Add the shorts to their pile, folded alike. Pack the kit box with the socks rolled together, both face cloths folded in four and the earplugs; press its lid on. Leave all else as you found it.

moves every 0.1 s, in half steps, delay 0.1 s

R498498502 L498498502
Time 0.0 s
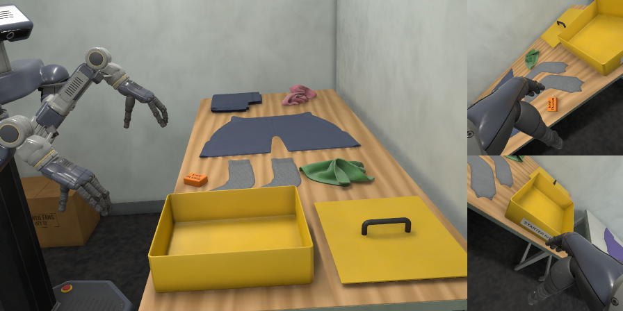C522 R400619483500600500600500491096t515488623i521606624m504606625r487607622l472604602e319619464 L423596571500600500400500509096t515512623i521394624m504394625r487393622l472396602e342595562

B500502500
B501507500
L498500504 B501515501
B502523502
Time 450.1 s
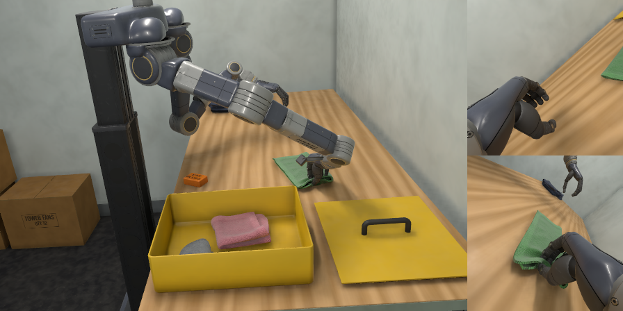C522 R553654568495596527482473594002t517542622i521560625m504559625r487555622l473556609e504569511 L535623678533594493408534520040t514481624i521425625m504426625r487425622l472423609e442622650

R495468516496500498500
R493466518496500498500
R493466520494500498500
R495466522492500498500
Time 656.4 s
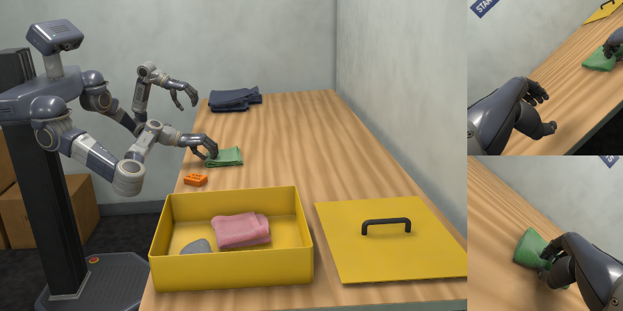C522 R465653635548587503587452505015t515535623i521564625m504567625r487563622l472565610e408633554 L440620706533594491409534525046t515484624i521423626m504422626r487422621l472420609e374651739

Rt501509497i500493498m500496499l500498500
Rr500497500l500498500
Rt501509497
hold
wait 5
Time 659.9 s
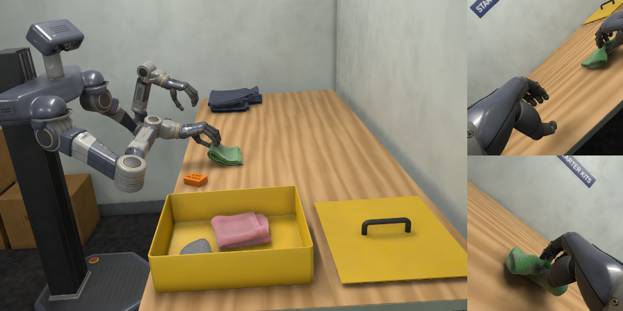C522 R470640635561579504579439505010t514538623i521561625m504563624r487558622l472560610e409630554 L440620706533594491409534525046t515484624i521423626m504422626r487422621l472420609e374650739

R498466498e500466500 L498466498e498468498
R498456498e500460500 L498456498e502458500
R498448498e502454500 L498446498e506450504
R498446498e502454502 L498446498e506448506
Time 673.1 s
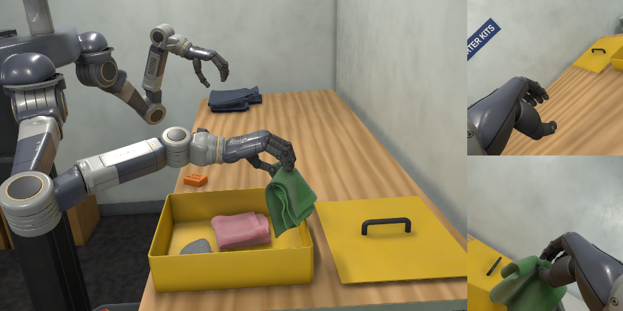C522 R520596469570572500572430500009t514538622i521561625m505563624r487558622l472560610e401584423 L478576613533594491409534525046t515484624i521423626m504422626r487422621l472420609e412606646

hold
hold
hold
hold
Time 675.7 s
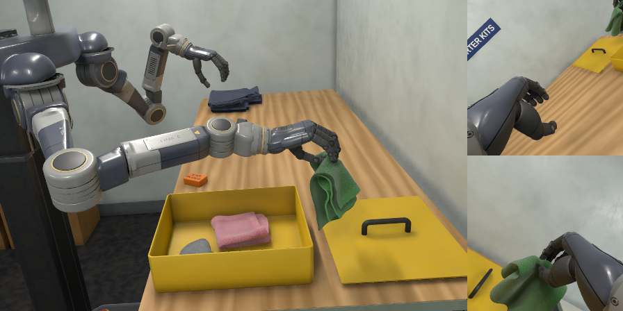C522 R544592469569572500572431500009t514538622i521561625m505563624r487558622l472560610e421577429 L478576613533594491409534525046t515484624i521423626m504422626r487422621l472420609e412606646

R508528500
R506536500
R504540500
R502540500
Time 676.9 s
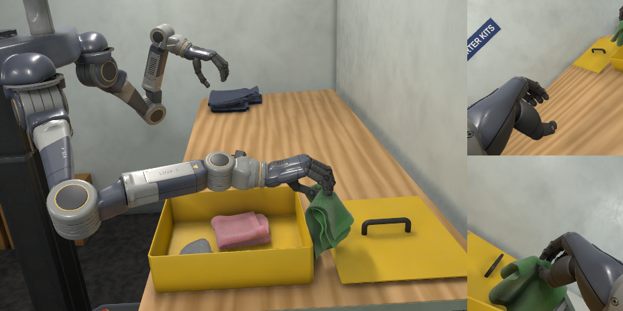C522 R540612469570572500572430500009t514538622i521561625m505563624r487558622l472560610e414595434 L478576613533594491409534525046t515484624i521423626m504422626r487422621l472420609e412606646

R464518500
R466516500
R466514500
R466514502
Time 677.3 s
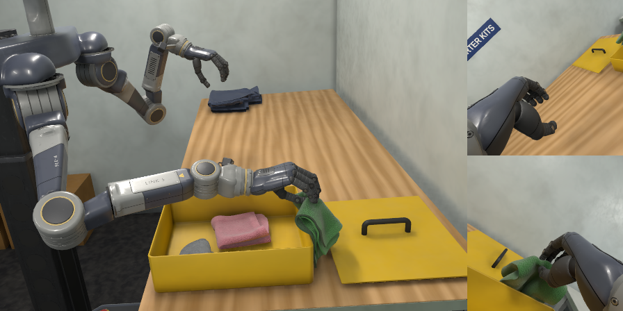C522 R532616469570572500572430500009t514538622i521561625m505563624r487558622l472560610e407601435 L478576613533594491409534525046t515484624i521423626m504422626r487422621l472420609e412606646

R468514502
R470516500
R472516500
R474518500500500502500e480506501
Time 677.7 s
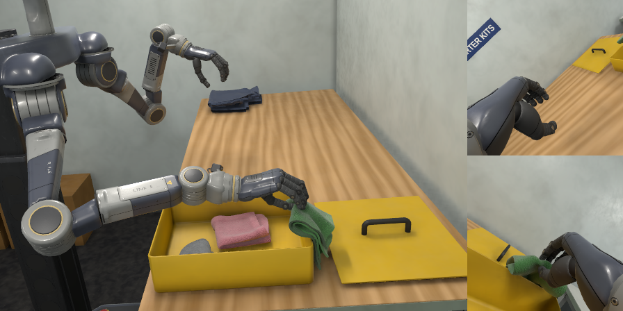C522 R525619469570572500572430500009t514538622i521561625m505563624r487558622l472560610e399605436 L478576613533594491409534525046t515484624i521423626m504422626r487422621l472420609e412606646

R476518501500500504500
R480520501500500506500
R480522501500500506500
R482522499500500504500
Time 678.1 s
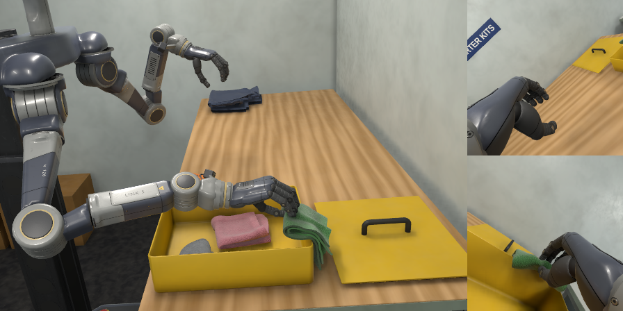C522 R521624469568574500574432500009t514538622i521561625m505563624r487558622l472560610e395606436 L478576613533594491409534525046t515484624i521423626m504422626r487422621l472420609e412606646

R482522499500500504500
R484522501500500506500
R486520501
R492512500500500502500
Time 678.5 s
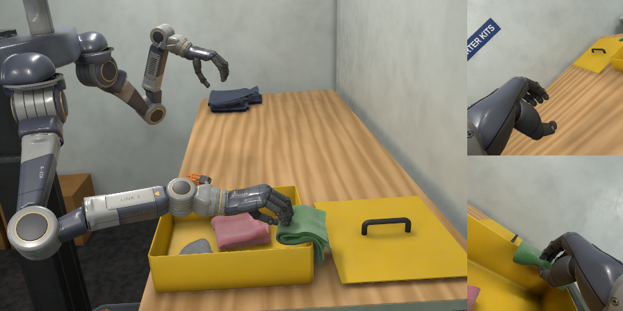C522 R517629469565576500576435500009t514538623i521561625m505563624r487558622l472560610e392607436 L478576613533594491409534525046t515484624i521423626m504422626r487422621l472420609e412606646

hold
R498498500
hold
hold
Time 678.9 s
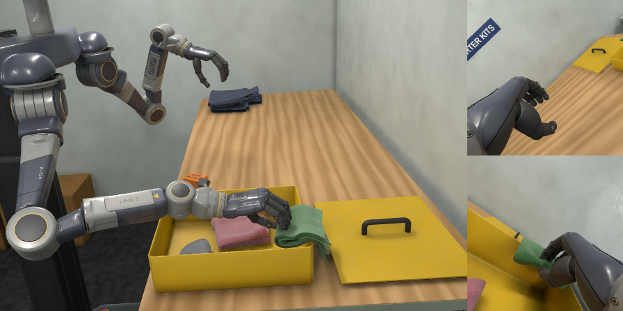C522 R516631469564577500577436500009t514538623i521561625m505563624r487558622l472560610e391608437 L478576613533594491409534525046t515484624i521423626m504422626r487422621l472420609e412606646

hold
hold
hold
hold
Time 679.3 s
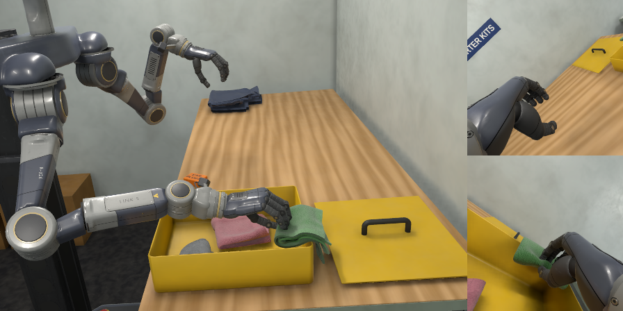C522 R516631469564577500577436500009t514538623i521561625m505563624r487558622l472560610e391608437 L478576613533594491409534525046t515484624i521423626m504422626r487422621l472420609e412606646

hold
hold
hold
hold
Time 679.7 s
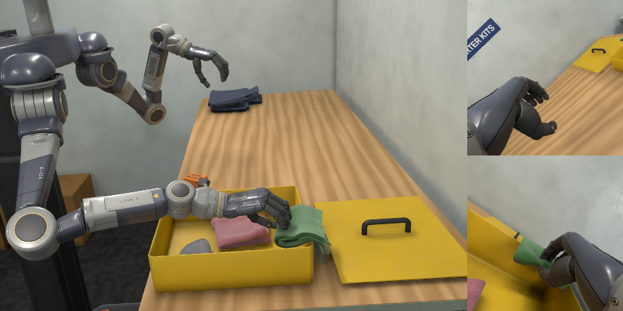C522 R516631469564577500577436500009t514538623i521561625m505563624r487558622l472560610e391608437 L478576613533594491409534525046t515484624i521423626m504422626r487422621l472420609e412606646

hold
hold
hold
hold
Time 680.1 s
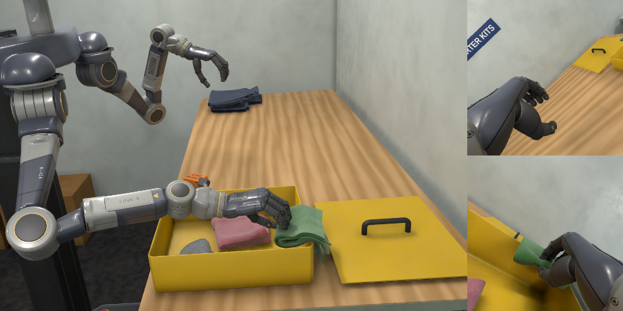C522 R516631469564577500577436500009t514538623i521561625m505563624r487558622l472560610e391608437 L478576613533594491409534525046t515484624i521423626m504422626r487422621l472420609e412606646

hold
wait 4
R498506498500500504500
R498512498500500506500
R498514498500500508500
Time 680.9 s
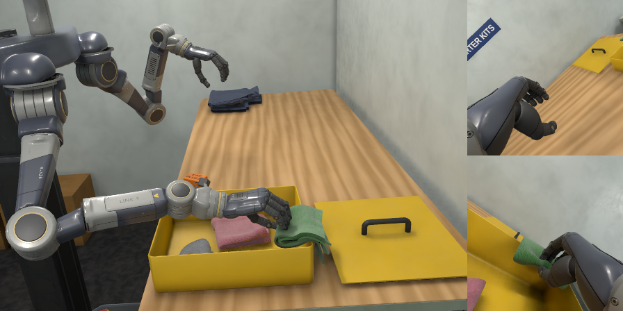C522 R516631469563577500577437500009t514538623i521561625m505563624r487558622l472560610e392607436 L478576613533594491409534525046t515484624i521423626m504422626r487422621l472420609e412606646

R500514498500500508500
R500514496500500508500
R498516498500500508500
R498516498498500508500
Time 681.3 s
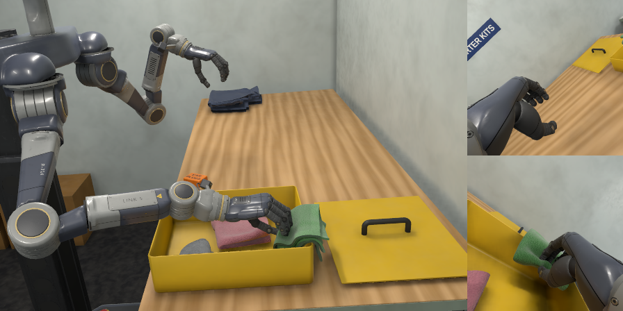C522 R516635468559581500581441500009t514538623i521561625m505563624r487558622l472560610e394604434 L478576613533594491409534525046t515484624i521423626m504422626r487422621l472420609e412606646

R500516500499500510500
R500516498501500510500
R500516498501500510500
R498518500501500510500e523476489
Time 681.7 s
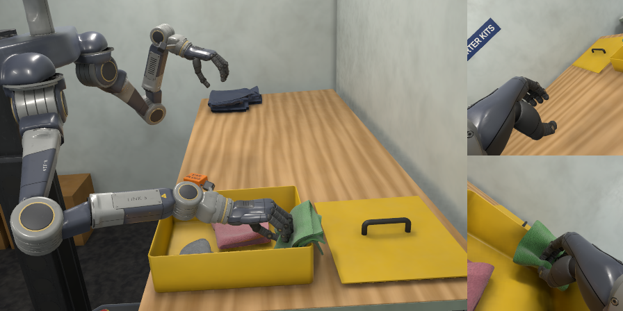C522 R516639468553585500585447500009t515538623i521561625m505563624r487558622l472560610e397601432 L478576613533594491409534525046t515484624i521423626m504422626r487422621l472420609e412606646

R496518500501500510500
R496518500501500510500
R494520500501500510500
R490520501499500512500
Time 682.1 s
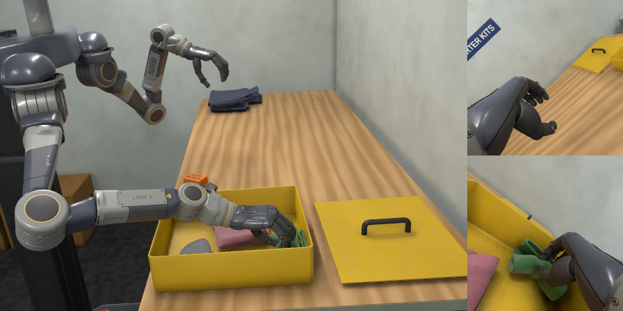C522 R516643468546589500589454500009t515538623i521561625m505563624r487558622l472560610e401596429 L478576613533594491409534525046t515484624i521423626m504422626r487422621l472420609e412606646

R488518501499500512500
R488514501501500510500
R486510499500500508500
R482506499
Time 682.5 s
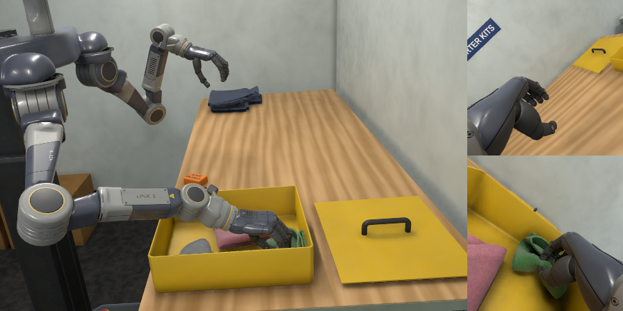C522 R513648468539592500592461500009t515538623i521561625m505562624r487558622l472560610e404592428 L478576613533594491409534525046t515484624i521423626m504422626r487422621l472420609e412606646

R476504501500502502500
R472504502500500502500
R470502500500500504500
R472502500
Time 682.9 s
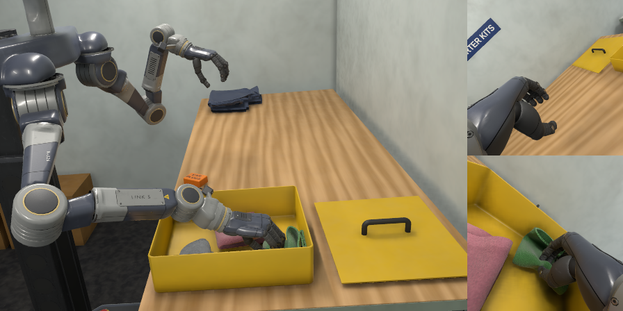C522 R509649468536593500593464500009t515538623i521561625m505562624r487558622l472560610e401592427 L478576613533594491409534525046t515484624i521423626m504422626r487422621l472420609e412606646

R472502502500500502500
R474502502500500504500e488492493
R474500500e492488492
R476500499500500502500
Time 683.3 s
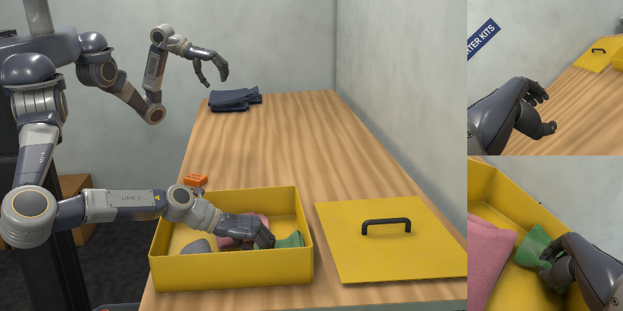C522 R503650468534594500594466499009t515538623i521561625m505562624r487558622l472560610e396592426 L478576613533594491409534525046t515484624i521423626m504422626r487422621l472420609e412606646

R476502501500500502500
R478502501500500502500
R478500501500500502500
R480500499500500504500
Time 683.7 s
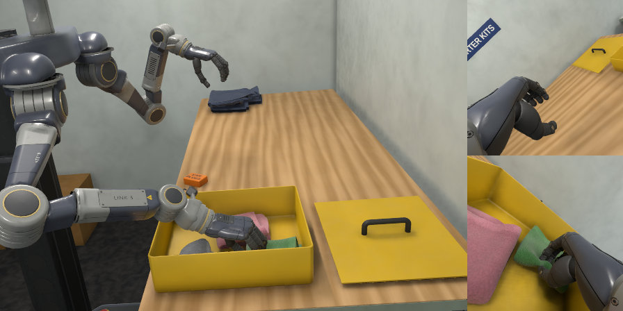C522 R498650468533594500594467499009t515538623i521561625m505562624r487558622l472560610e393591425 L478576613533594491409534525046t515484624i521423626m504422626r487422621l472420609e412606646

R482500499
R488500501
hold
hold
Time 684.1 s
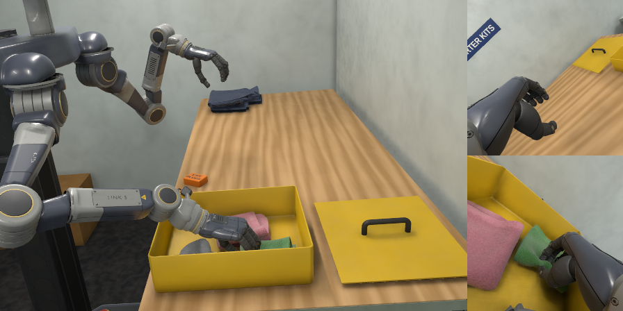C522 R495650468531595500595469499009t515538623i521561625m505562624r487558622l472560610e391590424 L478576613533594491409534525046t515484624i521423626m504422626r487422621l472420609e412606646

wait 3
Rt501505499i500496499m500499501r500501500l500501500
Rt500497501i500501500m499501501r500505500l500505500
R496498500500500504500t500492501i500504500m499503501r500507500l500507500
R496498500500500506500t500491501i500505500m500504500r500507500l500507500
R496498500498500508500t501490501i500506501m500505501r500506500l500505500
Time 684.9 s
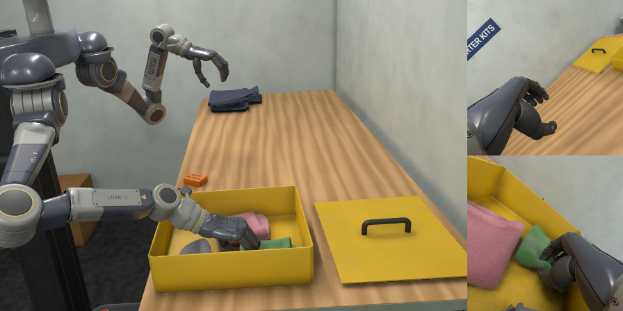C522 R494650468530595500595470499014t515534624i521562625m504564625r487562622l472565610e391589424 L478575613533594491409534525046t515484624i521423626m504422626r487422621l472420609e412606646

R496500500498500508500t500494500m500505500l500504500
R496498500500500508500i500503500m500505500r500503500l500503500
R496498500500500508500t500498500i500503500m500504500r500503500l501503500
R496496500500500506500t500498500i500504499r500503500l501503500
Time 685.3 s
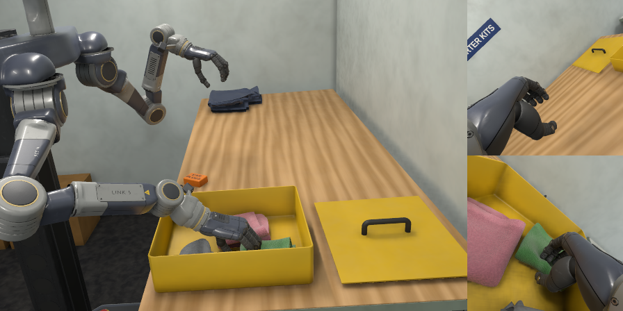C522 R494650468524597500597476499029t515525624i521568626m504569625r487568622l472571610e395585422 L478576613533594491409534525046t515484624i521423626m504422626r487422621l472420609e412606646

R498496500500500506500t500496500i500504500m500502500r500504500l500504500
R498494500500500506500t500497500
R498494500500500506500t500496500i500503500m500503500r500503500l500503500
R498494500500500506500t500498500i500502500m500502500
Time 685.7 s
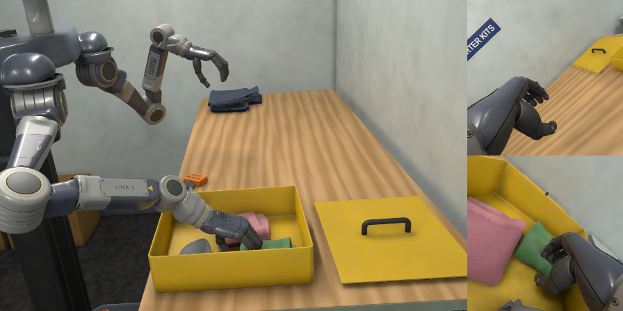C522 R493650468519598500598481499036t515522624i521572625m504572625r487573622l472575610e398580421 L478576613533594491409534525046t515484624i521423626m504422626r487422621l472420609e412606646

R498492500500500506500t500498500i500502500m500502500r500502500l500502500
R498480500500500504500e518466495
R498466502500500504500t500498500i500502500m500502500r500502500l500502500
R498460500500500504500
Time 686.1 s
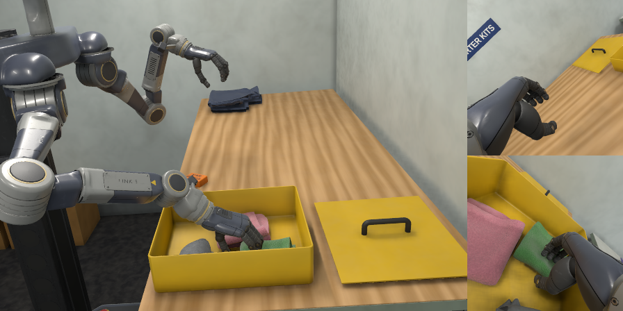C522 R493648468515599500599485499040t515519624i521575625m504575625r487575622l472577610e401575420 L478576613533594491409534525046t515484624i521423626m504422626r487422621l472420609e412606646

R498458500500500504500t500498500i500502500m500502500r500502500l500502500
R494442500500500504500
R492426500500500504500t500497500i500502500m500502500r500502500l500502500e506422494
R490420501500500506500
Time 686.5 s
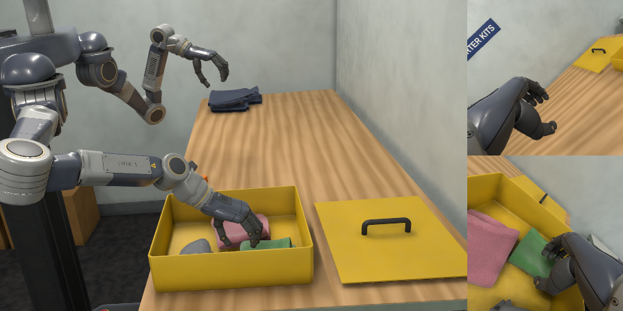C522 R492637468512599500599488499044t514517624i521577625m504577625r487577622l472579610e403564419 L478576613533594491409534525046t515484624i521423626m504422626r487422621l472420609e412606646

R490424503
R492452502500498502500
R496484498
hold
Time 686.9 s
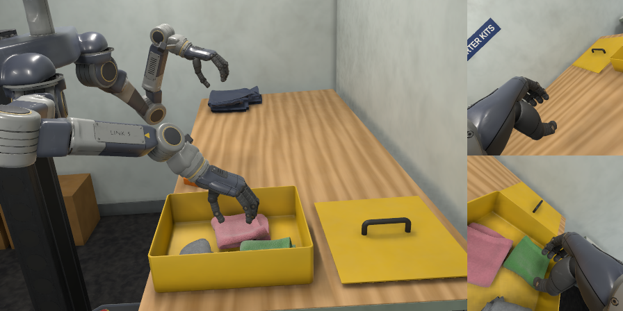C522 R491623468509600500600491500048t514515624i521578625m504578625r487578622l472580610e403549419 L478576613533594491409534525046t515484624i521423626m504422626r487422621l472420609e412606646

hold
hold
hold
R489490523498496500500i500501500m500501500r500501500l500501500
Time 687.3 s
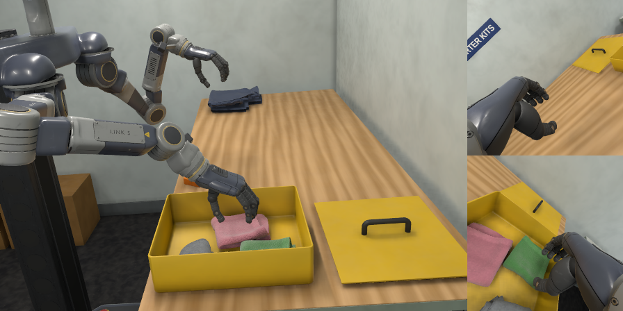C522 R491623468509600500600491500048t514515624i521578625m504578625r487578622l472580610e403549419 L478576613533594491409534525046t515484624i521423626m504422626r487422621l472420609e412606646

R480480543498490502500t501499500i500502500m500502500r500502500l500502500
R479478551500486502500e514478507
R477478555500486500500t500498500i500502500m500502500r500502500l500502499e516480507
R477478557500486500500
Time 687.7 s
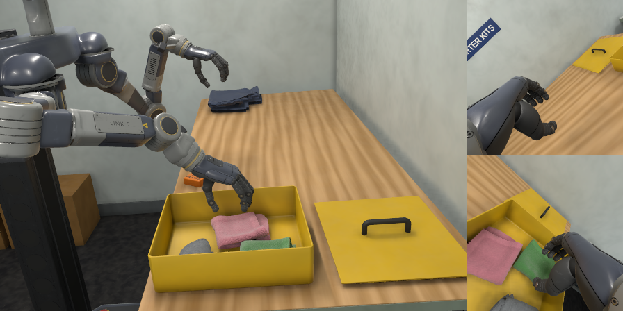C522 R487619477508600500599492508051t515514624i521580625m504580625r487580622l472582610e404546419 L478576613533594491409534525046t515484624i521423626m504422626r487422621l472420609e412606646

R477482557500486502500t500498500i500502500m500502500r500502500l500502500
R476488562500486502500m500501500
R476490564500484502500t500498500i500502500m500502500r500502500l500502500e531496512
R476496566500482502500m500501500e535496514
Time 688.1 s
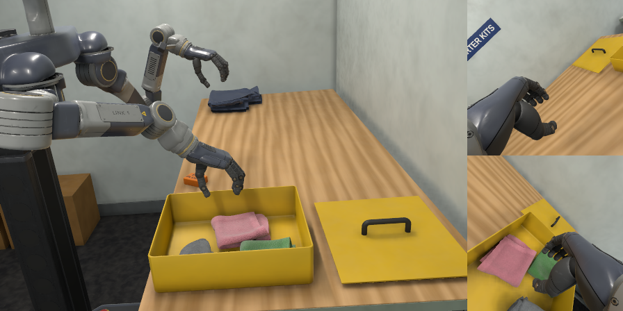C522 R482616490507600501598493518054t515512624i521582625m504582625r487582622l472585609e409545421 L478576613533594491409534525046t515484624i521423626m504422626r487422621l472420609e412606646

R476498568500482500500t500498500i500502500m500502500r500502500l500502500e539502516
R474500572500482500500e545506519
R474502574500480502500t500498500i500502500m500502500r500502500l500501500e549508523
R474502576500480502500e552510525
